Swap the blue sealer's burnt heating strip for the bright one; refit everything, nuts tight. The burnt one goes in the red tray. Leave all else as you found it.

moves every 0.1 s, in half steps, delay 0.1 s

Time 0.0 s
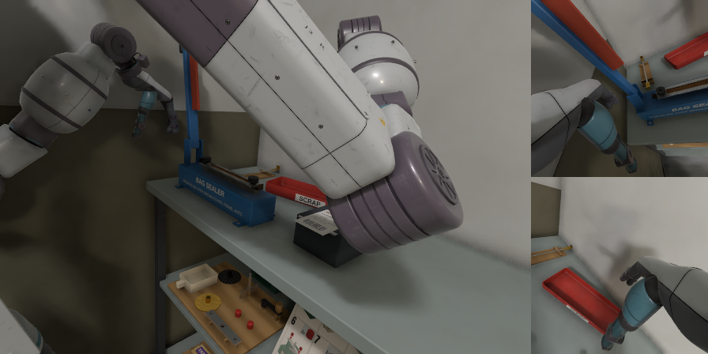C517 R558523452500600500545500589119t521486652i530630654m506630655e540525329 L424537470501600500456500410119t521513652i530370654m506370654e347562400

hold
B499498500
B495491500
B491483500
B487475500
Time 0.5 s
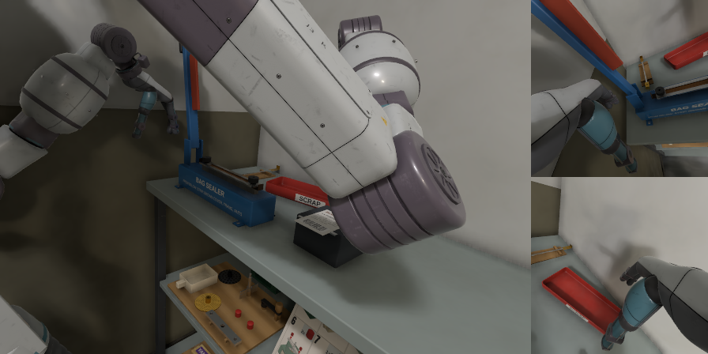C517 R559523451500600500545500589119t521486652i530630654m506630655e542525327 L425537468501600500456500410119t521513652i530370654m506370654e349562397

B484469500
B483467500
B483468500
B486473500
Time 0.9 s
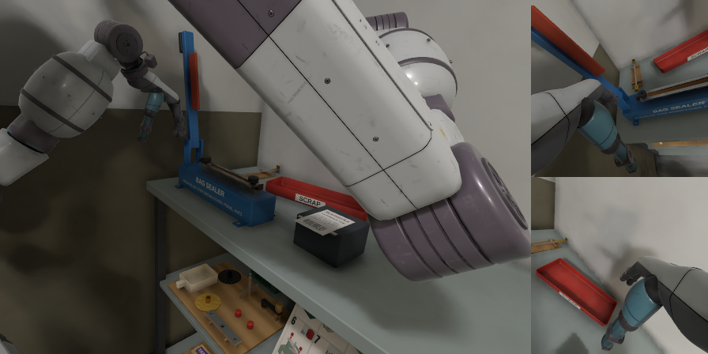C517 R569523438500600500545500589119t521486652i530630654m506630655e551525315 L435536455501600500456500410119t521513652i530370654m506370654e357562386

B489479500
B494488500
B499496497
B505498486
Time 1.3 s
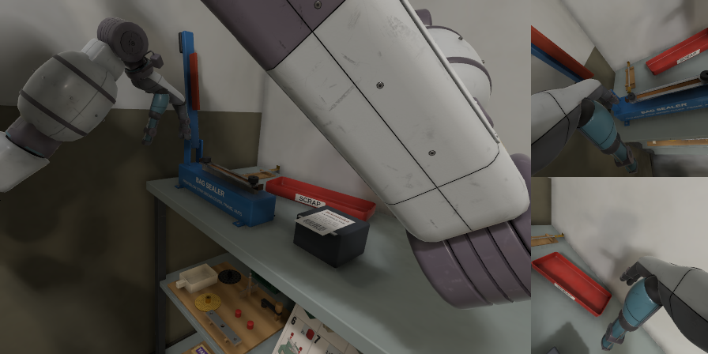C517 R573523432500600501545499589119t521486652i530630654m506630655e555525309 L439536450500600500456501410119t521513652i530370654m506370654e361562380

B510496468
B514492451
B518489438
B520487430
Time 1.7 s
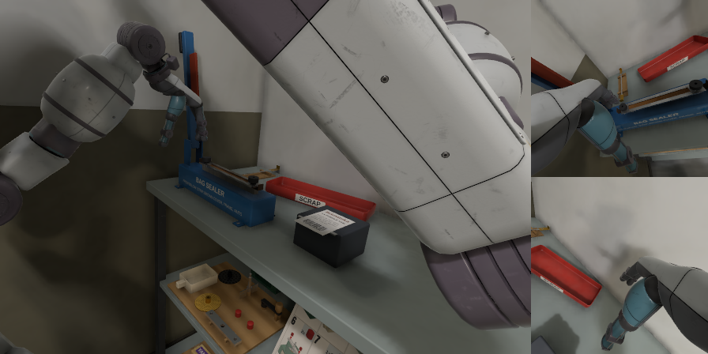C517 R589523416501600500555500583119t521486652i530630654m506630655e556525296 L458537450501600500445500416119t521513652i530370654m506370654e373562390

B521487428
B519489432
B517491441
B513493455
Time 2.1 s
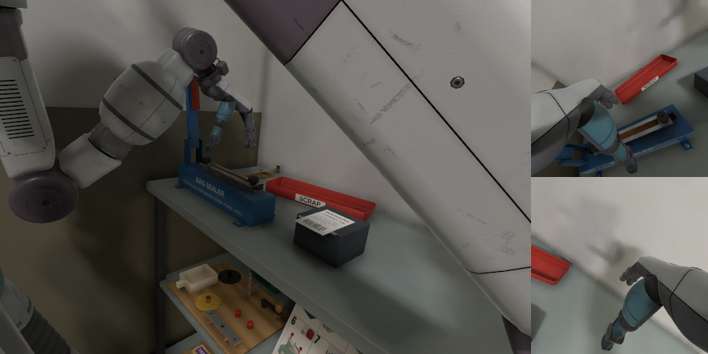C517 R613523384500600500571500570119t521486652i530630654m506630655e556525275 L492537444500600500429500430119t521513652i530370654m506370654e394562402

B508495473
hold
hold
hold
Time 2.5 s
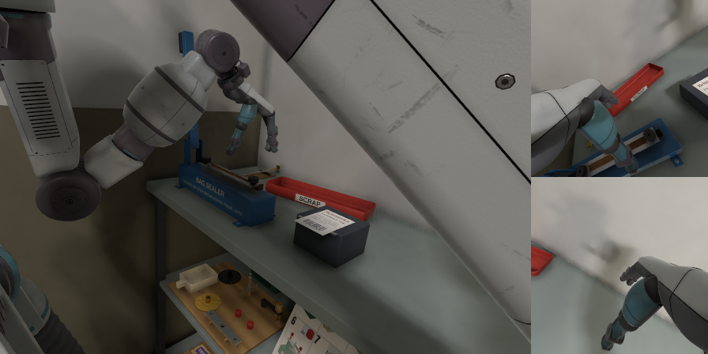C517 R615523378500600500573500568119t521486652i530630654m506630655e555525269 L496536442500600500427500432119t521513652i530370654m506370654e399562404

hold
hold
hold
E506500
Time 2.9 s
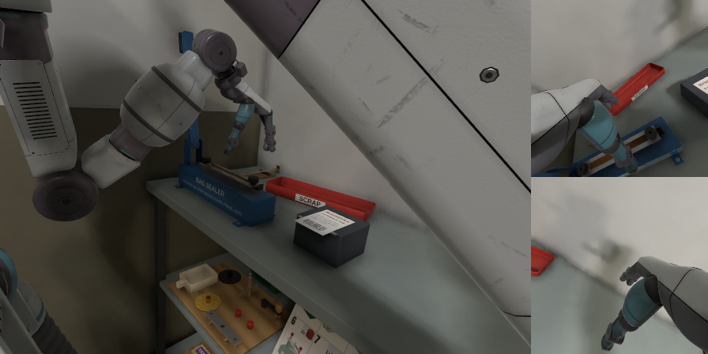C517 R615523378500600500573500568119t521486652i530630654m506630655e555525269 L496537442501600500427500432119t521513652i530370654m506370654e399562404

E527500
E558500
E589500
E604500
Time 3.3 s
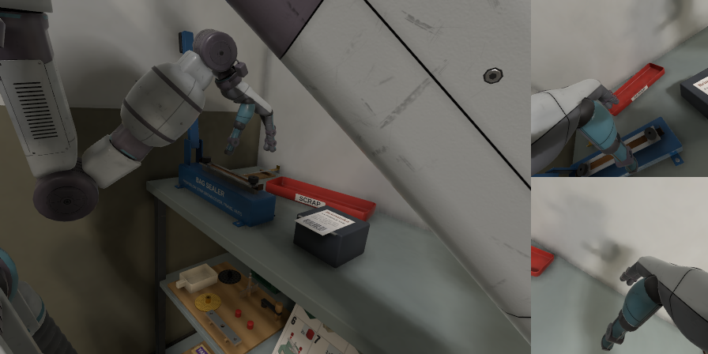C517 R615523378500600500573500568119t521486652i530630654m506630655e555525269 L496536442501600500427500432119t521513652i530370654m506370654e399562404

E599500
E572500
hold
hold
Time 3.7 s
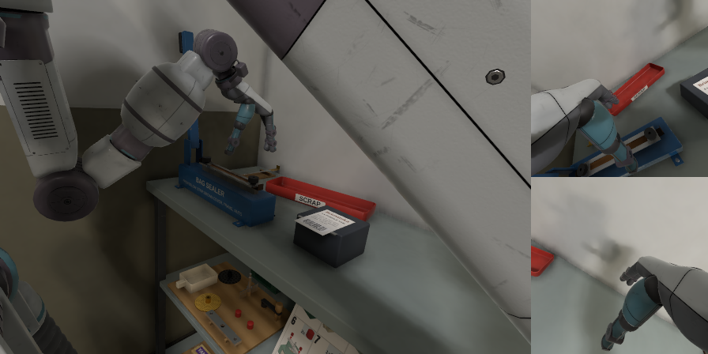C517 R615523378500600500573500568119t521486652i530630654m506630655e555525269 L496536442501600500427500432119t521513652i530370654m506370654e399562404

hold
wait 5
Ri501500500m501500500
Ri503500500m502500500
Rm503500500
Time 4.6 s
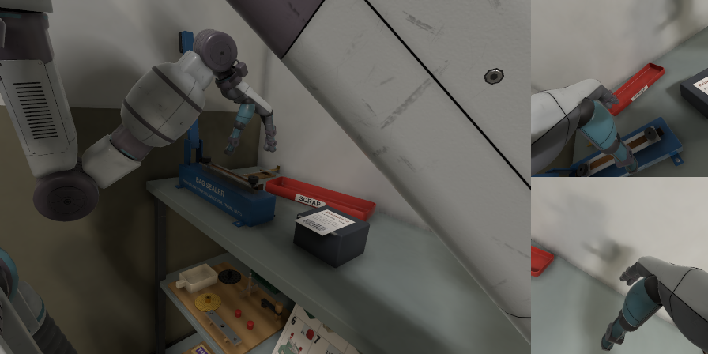C517 R615523378500600500573500568119t521486652i531629654m507630655e555525269 L496536442501600500427500432119t521513652i530370654m506370654e399562404

Ri503501500
hold
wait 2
R486502508i500497501m500499500 L498500501498502494500t500499500i500501500m500501500e484500502
R470504517500502500500t500504501i500493501m500496500 L497502502496502488500t500496501i500504501m500504500e464498505
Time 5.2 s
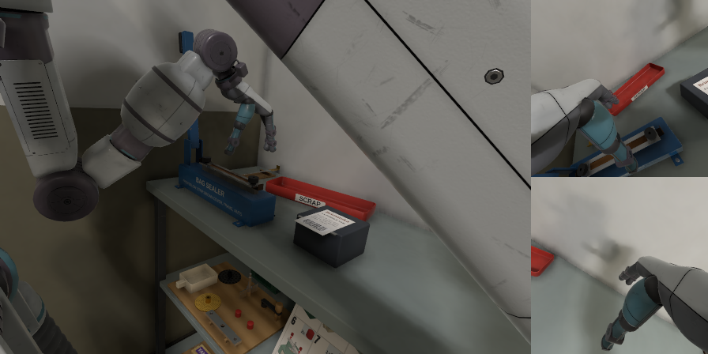C517 R615523379500600500573500568119t521486652i534630654m509630655e555525270 L496536442502600499427501432119t521513652i530371654m506370654e398562404

R443508533500504500500t500507501i500490501m500492500 L495504504493504478500t500493501i500507501m500508500e437498503
R423508548500506500500t500510501i500490500m500490500 L496504505492506469500t500491501i500509501m500510500
R407514555500506500500t500510501i500490500m500489500 L495506506489508463500t500490500i500510500m500511500
R403512558500506500500t500510500i500490500m500489500 L495506506488510461500t500489500i500510500m500511500
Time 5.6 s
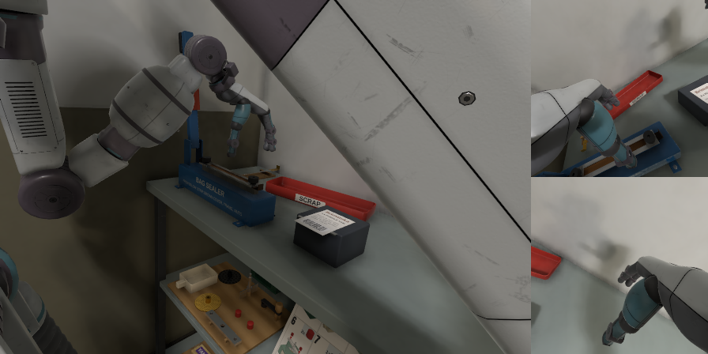C517 R601525387500600501576499565101t522497653i534616655m509619654e552530276 L497537443520598493425511435102t522503653i530382655m506381654e386562400

R402514556500506500500t500511500i500490500m500489500 L495508506489510458500t500489500i500510500m500511500
R402516559498506501500t500511500i500489500m500489500 L495510506489508458500t500489500i500510500m500511500
R402516559498506501500t500510500i500489500m500489500 L495510506489508458500t500489500i500511500m500511500
R400514560500506500500t500510500i500489500m500489500 L493510508488508461500t500489500i500510500m500511500
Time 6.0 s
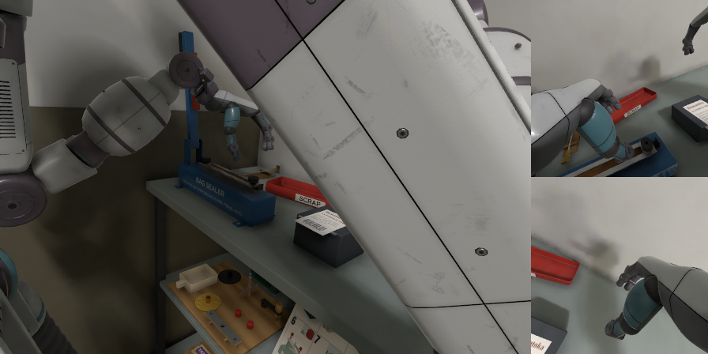C517 R583528397500600500578500562078t522508653i534605655m509607654e547537287 L497538443542589485426525438078t522491653i530393655m506393654e372562389

R402514559500506500500t500510500i500489500m500489500 L484512505486506465500t500489500i500511500m500511500
R402514559500506500500t500509500i500489500m500489500 L473514500486502471500t500490500i500511500m500511500
R402514559498506501500t500509500i500489500m500489500 L451518495484498485500t500491500i500511500m500511500
R402516559498506501500t500509500i500495500m500494500 L431522492482494496500t500491500i500511500m500511500
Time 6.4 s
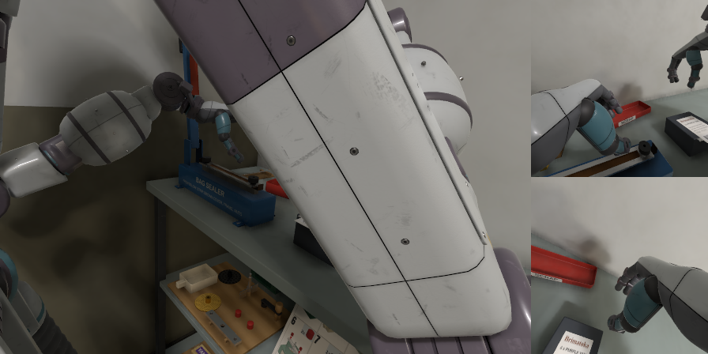C517 R561531411500600500581500558049t522521653i534589655m509592655e541543301 L492540443560576475430534437049t522477653i530408655m506409655e359559381

R402514559500506500500t500510500i500496500m500495500 L418524487479492506500t500491500i500506500m500505500e435476451
R401516557500506500500t500503499i500496499m500497499 L412524483479492508500t500493500i500505500m500505500e437472450
R401514557500506500500t501517496i499489498m500489497 L411524482478492511500t500491498i500509498m500505499e437470453
R402516559500506500500t500501500i500499500m500498500 L410526483478492511500t500501500i500502500m500501500
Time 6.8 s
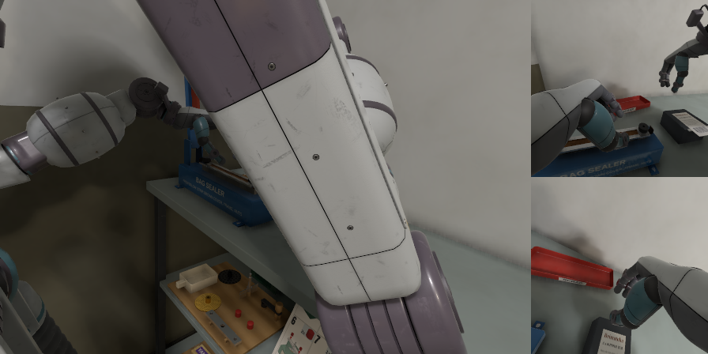C517 R541534422500600500584500554032t522531652i534582654m509585653e532547315 L475544440558575467433521429030t522468653i530417655m506417654e346554371

R402514559500506500500t500505500i500499500m500498500e454512572 L409526486478492511500t499500500m499500500
R402514559500506500500t499495502i500506501m500504502e443512573 L409524486480492510500t501489498i500506499m500504499
R402514559500506500500e395530577 L411526485478492511500t500501500i500499500m500500501
R401516558500506500500e358538574 L411526485477492510500t500502500m500499500
